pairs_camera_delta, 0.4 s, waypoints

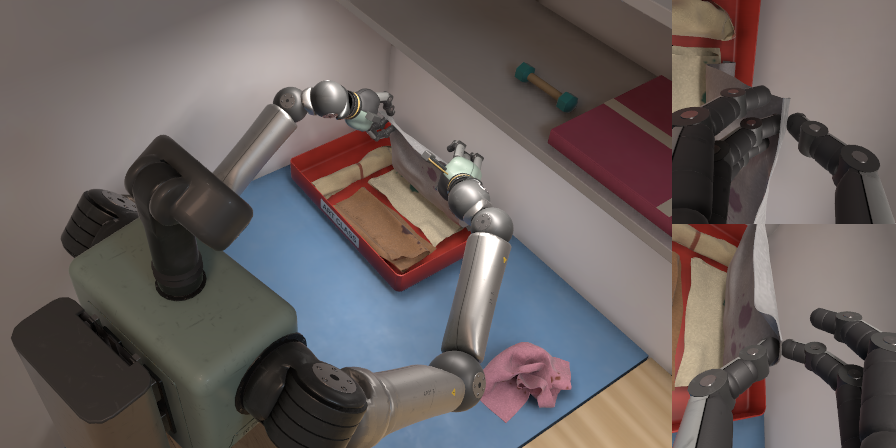R 245 -122 1643, 0 -34 94, 57 -77 -28, 0, tips 0 -12 146, 23 30 147, 0 5 143, -23 30 147. L 117 -249 1777, 57 3 82, 46 -84 -28, 0, tips 0 11 145, 23 -19 146, 0 -6 144, -23 -19 147. Base. Camera 1349, 1 -69 -73

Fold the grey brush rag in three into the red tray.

R: position x=-12 y=+18 z=+6 rotation rx=-1.2 ry=-0.8 rz=+0.7 thumb thumb_x=+0 thumb_y=+4 thumb_z=-2 index index_x=+0 index_y=+0 index_z=+0 middle middle_x=+0 middle_y=-8 middle_z=-4 ring ring_x=+0 ring_y=+1 ring_z=+1 | L: position x=-11 y=+18 z=+6 rotation rx=-1.5 ry=-2.1 rz=+0.0 grip=+1 thumb thumb_x=+0 thumb_y=-3 thumb_z=-1 index index_x=+0 index_y=+0 index_z=+0 middle middle_x=+0 middle_y=+7 middle_z=-3 ring ring_x=+0 ring_y=+0 ring_z=+0 | base forward=+0 left=+0 turn_left=+0.0
